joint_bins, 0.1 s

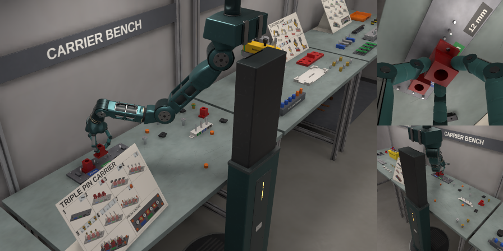R joints -43 36 66 -26 -71 -139, 512 339 99, -1 0 -100, -100 -5 1, 32, tips 0 -23 152, 22 13 152, -21 12 152. Torso joints 810. Base. Camera -872 1222 1174, 58 -63 -52, -74 -67 -1

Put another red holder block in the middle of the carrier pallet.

128 128 127 128 129 129 29 128 128 128 128 128 128 128 128 128 128 128 128 128
